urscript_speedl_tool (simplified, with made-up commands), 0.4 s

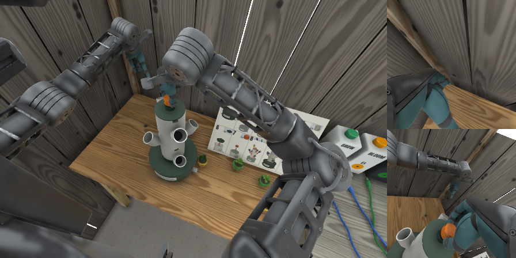R -51 368 395, 2 100 5, -39 -4 92, 26, tips 15 25 124, 24 66 125, 6 65 125, -10 43 56. L -206 521 730, 30 94 -18, 46 -30 -83, 96, tips 16 17 120, 21 -108 123, 4 -112 123, -12 -112 119. Base. Camera 779, 4 79 61, 100 -5 0

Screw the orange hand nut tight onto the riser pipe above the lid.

right: speedl(in_tool([0.000, 0.002, -0.012, 0.00, -0.01, 0.02]), a=5)
right: rq_move(226)
right: set_thumb([0.000, 0.000, 0.000])
right: set_index([0.000, 0.000, 0.000])
right: set_middle([0.000, 0.000, 0.000])
right: set_ring([0.000, 0.000, 0.000])
left: speedl(in_tool([0.000, 0.000, 0.000, 0.00, 0.00, 0.00]), a=5)
left: rq_move(0)
left: set_thumb([0.000, 0.000, 0.000])
left: set_index([0.000, 0.000, 0.000])
left: set_middle([0.000, 0.000, 0.000])
left: set_ring([0.000, 0.000, 0.000])
set_base([0.000, 0.000, 0.000])
